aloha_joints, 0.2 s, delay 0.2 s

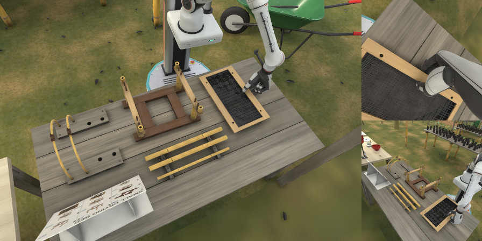R joints -29 43 94 -18 51 -77, 547 217 40, 7 -64 -76, -9 76 -65, 13, tips 21 53 175, 33 89 176, 9 84 177, -14 60 80, -31 59 72. Torso joints 504. Base. Camera 1233 -508 1189, -45 20 -87, 31 95 6
[-0.513, 0.758, 1.648, -0.309, 0.891, -1.348, 0.09, 0.021, 0.053, 0.175, 0.033, 0.089, 0.176, 0.009, 0.084, 0.177, -0.014, 0.060, 0.080, -0.031, 0.059, 0.072, 0.504, 0.000, 0.000, 0.000]

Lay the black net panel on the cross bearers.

[-0.571, 0.802, 1.587, -0.482, 0.994, -1.230, 0.00, 0.024, 0.072, 0.168, 0.032, 0.081, 0.174, 0.008, 0.074, 0.172, -0.015, 0.062, 0.079, -0.030, 0.059, 0.072, 0.504, 0.000, 0.000, 0.000]
